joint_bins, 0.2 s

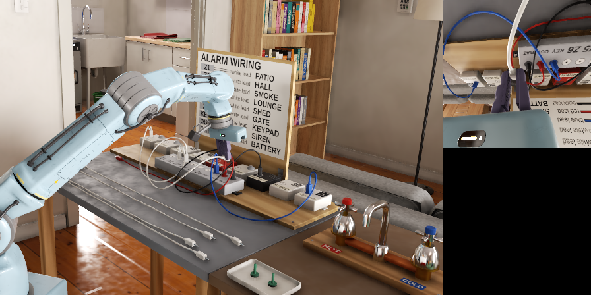R joints 58 47 49 65 -65 87 -14, 588 -368 921, 12 -12 -99, 40 92 -6, 11. Torso joints 356. Base. Camera -759 -726 1344, 93 25 -28, 27 -96 4

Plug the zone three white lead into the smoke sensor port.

113 136 126 105 123 150 63 0 128 128 128 128
